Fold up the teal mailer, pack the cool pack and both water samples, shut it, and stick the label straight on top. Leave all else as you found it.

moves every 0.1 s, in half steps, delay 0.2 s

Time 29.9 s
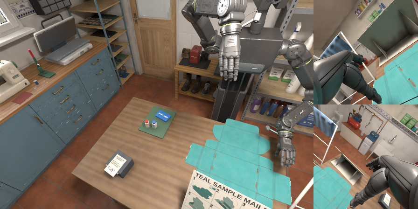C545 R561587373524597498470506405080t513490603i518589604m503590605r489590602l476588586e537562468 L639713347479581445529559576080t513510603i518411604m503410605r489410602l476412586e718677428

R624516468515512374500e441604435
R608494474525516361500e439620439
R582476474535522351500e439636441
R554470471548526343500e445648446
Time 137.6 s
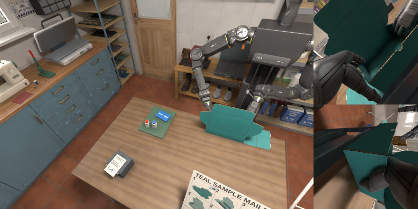C545 R570736432460572443588513454004t513531604i517548605m504548604r490547602l476545592e560658526 L629721426484597481562524575080t513510603i517411604m503410605r489410603l477412586e725698454

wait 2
L541504519490496507500
L581506539479492514500
L611512552469488522500
L619518552465486523500e635460560
L607532544462486527500
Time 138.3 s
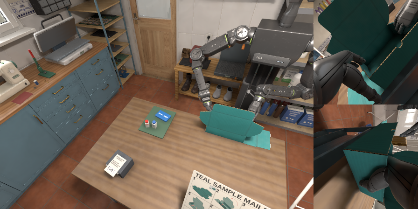C545 R570736432460572443588513454004t513531604i517548605m504548604r490547602l476545592e560658526 L633721428482596477560529575080t513510603i517411604m503410605r489410603l477412586e731697457

L592546531461488525500
L572566514458488526500
L557582501458490526500
L546594489456490525500
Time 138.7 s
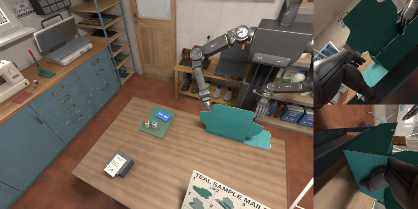C545 R570736432460572443588513454004t513531604i517548605m504548604r490547602l476545592e560658526 L650725434472586458548550572080t513510603i517411604m503410605r489410603l477412586e750691465

L539600485459490524500
L531604478463490522500e439528501
L521608476468492519500e420532513
L507606470479494512500e411532508
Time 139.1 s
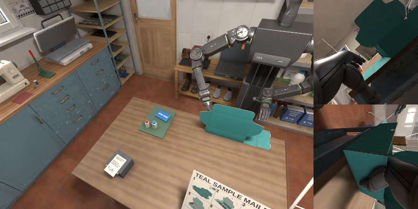C545 R570736432460572443588513454004t513531604i517548605m504548604r490547602l476545592e560658526 L659738432465570438536571560080t513510603i517411604m503410605r489410603l477412586e750691466

L497598465e411528495
L485568454e430520483
L480534447
L481492453504500498500
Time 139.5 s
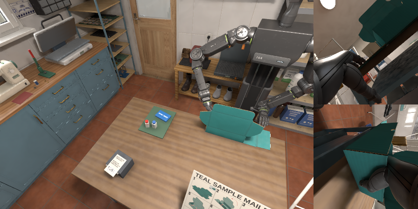C545 R570736432460572443588513454004t513531604i517548605m504548604r490547602l476545592e560658526 L660754427462556427527583550080t513510603i517411604m503410605r489410603l477412586e737696467

L484456465
L486426482507500498500
L484406495508500496500
L475398506508500496500
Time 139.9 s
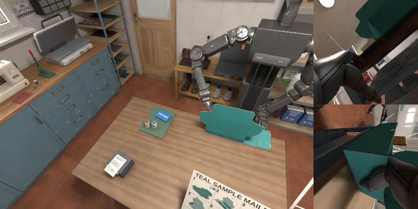C545 R570736432460572443588513454004t513531604i517548605m504548604r490547602l476545592e560658526 L657756420462557427527582550080t513510603i517411604m503410605r489410603l477412586e734697463

L466396515508502496500
L457400520508502496500
L448406526509502494500
L438414529508500496500i501497499
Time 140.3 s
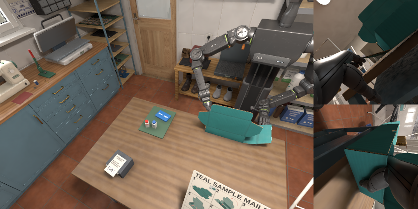C545 R570736433460572443588512454004t513531604i517548605m504547604r490546602l477545592e560658526 L654741421464562430529579554080t513510603i517412604m503412606r489410603l477412586e742695465

L434426531508500496500
L448448523i501496499
Li501496499
hold
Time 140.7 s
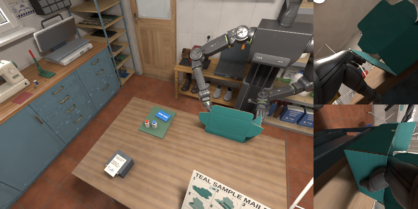C545 R570736432460572443588512454004t513531604i517547605m504547604r490546602l477545592e560658526 L646728425466566433531575558080t513510603i517413605m503410605r489410603l477412586e741695471

Li502497499
hold
L498500499
hold
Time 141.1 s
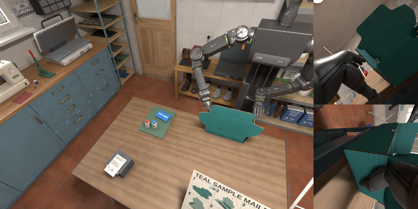C545 R570736432460572443588513454004t513531604i517548605m504547604r490546602l477545592e560658526 L642724427466567434531574559080t513510603i518410604m503410605r489410603l477412586e738695473

L498500496503504500500
L495498486504516498500i501500500
L491494478505532496500i501500500
L485488476505544496500i499500500
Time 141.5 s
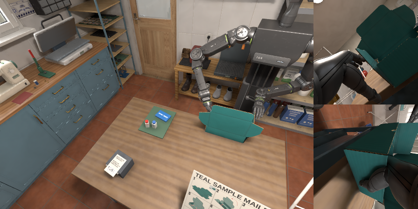C545 R570736432460572443588513454004t513531604i517548605m504547604r490546602l477545592e560658526 L642724427465567435532574559080t513510603i518410604m503410605r489410603l477412586e738695473

L478488479506552495500
L475488484508556493500
L472488484509558492500i501500500
L472490481511560488500
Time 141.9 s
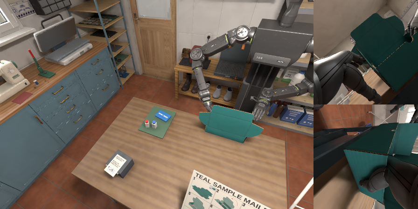C545 R570736432459572444588513453004t513531604i517548605m504547604r490546602l477545592e560658526 L639723424453570446546571553080t513510603i517410604m503410605r489410603l477412586e744694466

L468492476513562482500
L467498470514564478500
L467502465513566472500
R502522504496500502500 L467508460514566468500i503499500
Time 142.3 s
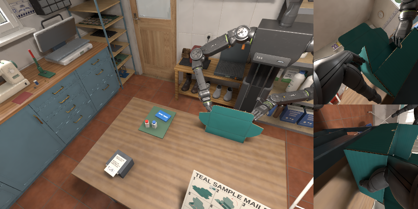C545 R570736432459572444588513453004t513531604i517547605m504547604r490546602l477545592e560658526 L634722422445576466566565538080t513510603i516411604m503410605r489410603l477412586e748691450

L470514457511566466500
L472518454509564464500
L475518451505562466500t500494501i500504501m500504500r500503500l500502501
L474516448504558471500i499505501m500505500r500505500l500504502
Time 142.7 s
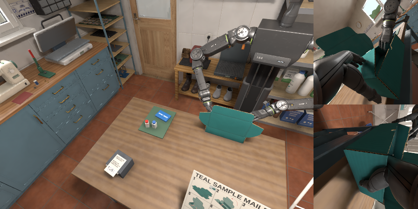C545 R570736432459572444587513453004t513531604i517548605m504547604r490546602l477545592e560659527 L629723418449586490584552515080t513510603i519411604m503410605r489410603l477412586e744680421

L474514448501556478500i499505501m500505500
L475510451501552486500t500496501i499503501m500501500r500503500l500503502
L477508455499548492500t500490501i499506501m500502500r500506500l500504502
L478506463498540496500t501478501i499512502m500506501l500504502
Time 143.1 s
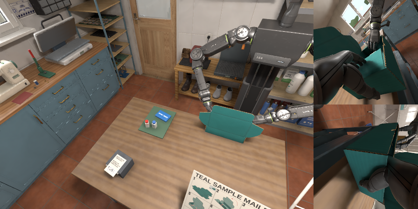C545 R570736432459572444587513453004t513531604i517548605m504547604r490546602l477545592e560659527 L625726413460592507591540487077t513504604i518415605m504414605r489415603l477416587e729661398

L479506472497532498500t501467498i499518502m500509501
L482508481496520502500t502468494i499520500m500511500r500503500l500503501
L483508490495512504500t499511499i500502499r500506500l500505502
L482510497495506504500t498518499i500499498
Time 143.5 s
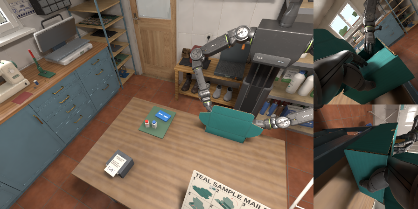C545 R570736432459572444587513453004t513531604i517548605m504547604r490546602l477545592e560659527 L622726408464592514586539468045t514481605i518426607m504421606r489421603l477420590e716649391

L482512501493502500500i500500498m500504500r500506500l500505501
L484518505490500493500t499505499l500504501
L486520505488498486500t500498500i500503499
L489524504486498479500t500496500m499502500l500501500
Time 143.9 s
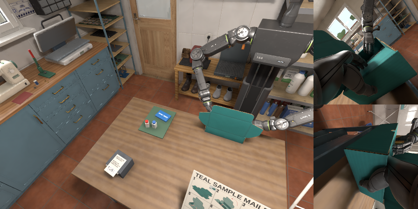C545 R570736432459572444587513453004t513531604i517548605m504547604r490546602l477545592e560659527 L620727407462592513584540463055t512496604i518429605m504428605r489427603l477426592e712650391

L489526504484498475500t500495500i500501500m499500500r500503500l500503500
L493528502483500472500t500494500i500500501r500505500l500504500
L496528502485500474500t500494500l500505500
L497526500488500473500t501494500i500505501m501502500r500504500l500504500
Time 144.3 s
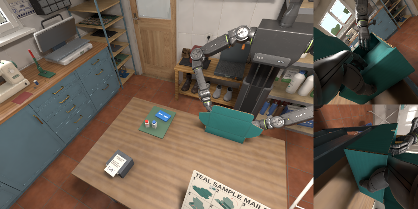C545 R570736432459572444587513453004t513531604i517548605m504547604r490546602l477545592e560659527 L619731407471596505588528461049t512491604i518430604m503429605r489430603l477429592e707647391

L497524500489500474500t501494500i500507500m501503500r500501500
L498524499490500477500t501494500i500507500r501501500l500502500
L498522499491500478500t501494500m500503500r501502499l500503500
L501518498492500481500t500492499i500505500m500503500l500503500
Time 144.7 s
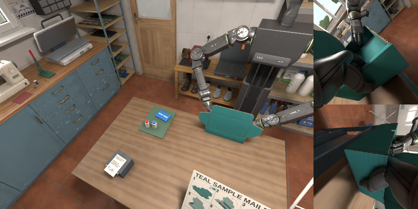C545 R570736432459572444587513453004t513531604i517548605m504547604r490546602l477545592e560659527 L620734407484599499591514460042t512487604i517434605m504431605r489434603l477434592e698641391

L502514497494500485500t500492499i500505500m500504500l500503500
L504510495496500489500t500491498i500506499m500504499l500503500
L504506495496500492500t501490499i500507499m500504500l500503500
L505504496t501490499i500508499m500504500r500501500l500503500
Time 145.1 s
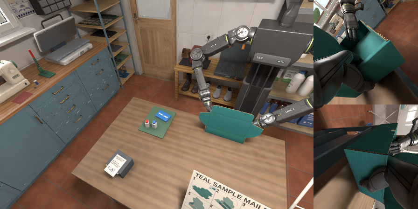C545 R570736432459572444587513453004t513531604i517548605m504547604r490546602l477545592e560659527 L621737407493600495591504460033t512482604i517438605m504435605r490435602l477437592e690637392

L504504498498500496500t500490499i500508499m500504500
L505502496t500490497i500510498m500504499l500503500
L505502496500500497500t501489497i500512497m500506499r500501500l500503500
L505500496t501488497i499514497r500502500l500503500
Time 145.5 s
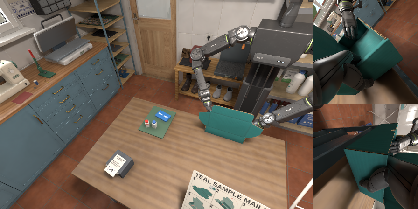C545 R570736432459572444587513453004t513531604i517548605m504547604r490546602l477545592e560659527 L622737406496600493592501460025t513476604i518439605m504438605r490436602l477440592e688635392

L505498496t501488497m500506499
L502496497t501487496i499515496m500507498
L504494495t501486496i500516496r500502500
L502494497t501486495i500517495m500508497
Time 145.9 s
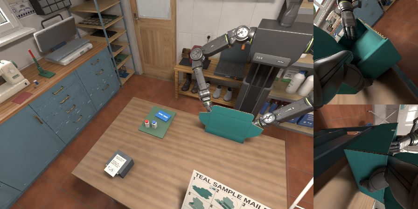C545 R570736432459572444587513453004t513531604i517548605m504548604r490547602l477545592e561659527 L622737406497600493591500460022t513474603i517440605m504439605r490438602l477442592e688635392

L504494495t501485494
Lt501484494i499518495m500509498r500502500l500502500
L502496497t501483494r500503500
Lt501482493i499519494m500509497l500503499
